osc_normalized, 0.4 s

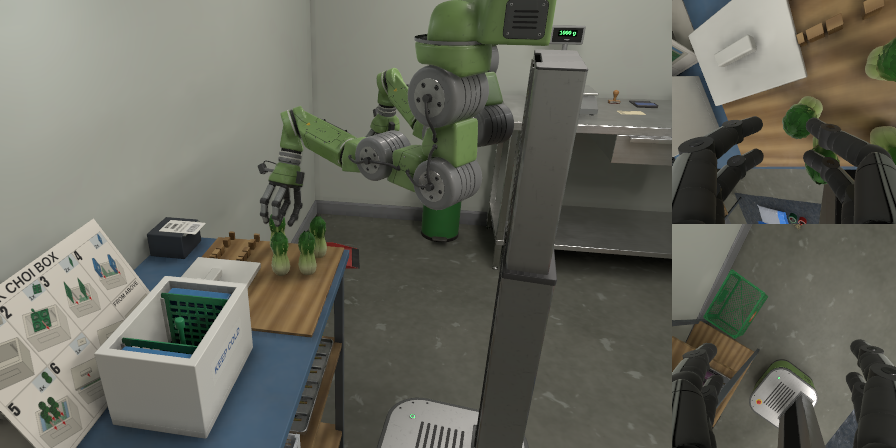R 361 -487 186, 10 -11 -99, -77 -64 -1, 126, tips 18 -74 147, 18 74 147, -18 74 147, -18 -74 147. L 505 61 169, 8 37 -92, -20 -90 -38, 42, tips 18 29 147, 18 -29 147, -18 -29 146, -18 29 146. Base. Camera -26 1199 759, 28 -86 -44, -95 -31 -1

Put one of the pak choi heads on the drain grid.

[0.000, 0.000, 0.000, 0.000, 0.000, 0.000, -1.00, 0.000, 0.000, 0.000, 0.000, 0.000, 0.000, 0.000, 0.000, 0.000, 0.000, 0.000, 0.000, 0.002, -0.003, -0.042, 0.001, 0.001, -0.014, 0.33, 0.000, 0.000, 0.000, 0.000, 0.000, 0.000, 0.000, 0.000, 0.000, 0.000, 0.000, 0.000, 0.000, 0.000, 0.000]
